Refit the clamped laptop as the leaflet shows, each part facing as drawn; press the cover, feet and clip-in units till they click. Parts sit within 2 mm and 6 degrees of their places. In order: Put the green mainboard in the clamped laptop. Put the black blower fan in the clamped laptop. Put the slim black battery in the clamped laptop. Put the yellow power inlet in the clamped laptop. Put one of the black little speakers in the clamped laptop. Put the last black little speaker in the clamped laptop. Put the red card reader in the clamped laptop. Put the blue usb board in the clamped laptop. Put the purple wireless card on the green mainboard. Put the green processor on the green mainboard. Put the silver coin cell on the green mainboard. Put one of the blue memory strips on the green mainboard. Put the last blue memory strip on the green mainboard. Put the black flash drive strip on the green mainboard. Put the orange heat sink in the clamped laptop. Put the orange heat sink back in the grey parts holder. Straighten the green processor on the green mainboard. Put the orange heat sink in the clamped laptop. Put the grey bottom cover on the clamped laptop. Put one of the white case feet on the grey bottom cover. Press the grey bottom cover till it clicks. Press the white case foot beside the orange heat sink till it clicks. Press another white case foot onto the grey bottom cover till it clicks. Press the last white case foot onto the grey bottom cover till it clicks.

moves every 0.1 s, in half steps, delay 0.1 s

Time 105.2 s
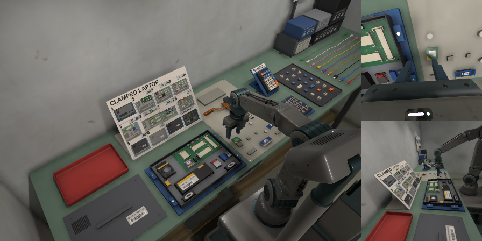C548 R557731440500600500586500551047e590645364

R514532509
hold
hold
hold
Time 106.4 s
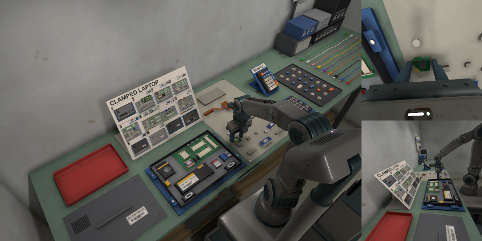C548 R561745444501600500588499548047e590645372

R500506500
R500502500
hold
R500500500500500500460
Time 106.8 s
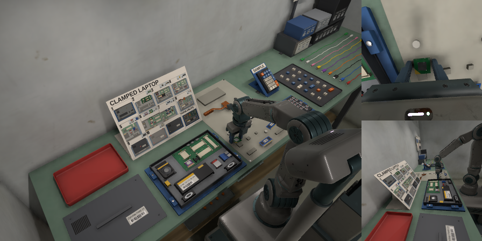C548 R561746444501600500587499548047e590645373

R500500500500500500460
R500500500500500500460
R500500500500500500490
R500492500500500500490
R500478500500500500490
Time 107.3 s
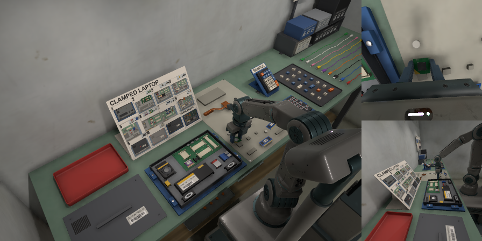C548 R561746444501600500588499548036e590645373

R496460498
R491440496500498500500
R470438488500496500500
R441450476500496500500
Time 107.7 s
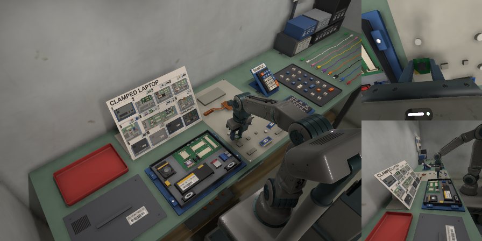C548 R560738444501600500587499549036e590645369

R414470467500496500500
R403488462500494500500
R401498461499494502500
R399500460499494502500
